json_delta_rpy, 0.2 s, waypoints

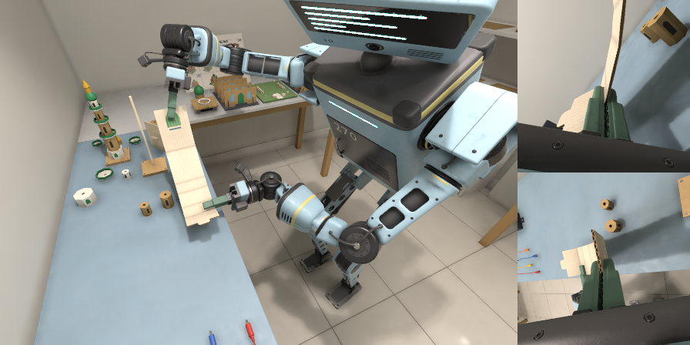R 581 -309 277, 39 34 -86, -11 -90 -41, 2. L 579 -109 65, 99 -12 0, -5 -40 -92, 2. Base. Camera 705 402 626, -39 -65 -65, -86 51 0

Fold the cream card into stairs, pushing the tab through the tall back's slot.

{"right": {"position": {"x": 1.3, "y": 4.8, "z": -6.8}, "rotation": {"roll": -3.4, "pitch": 0.8, "yaw": 0.0}, "grip": 0.00}, "left": {"position": {"x": 1.6, "y": 6.0, "z": 8.3}, "rotation": {"roll": 9.0, "pitch": -1.1, "yaw": -0.1}, "grip": 0.00}, "base": {"forward": 0.1, "left": -0.1, "turn_left": 0.0}}
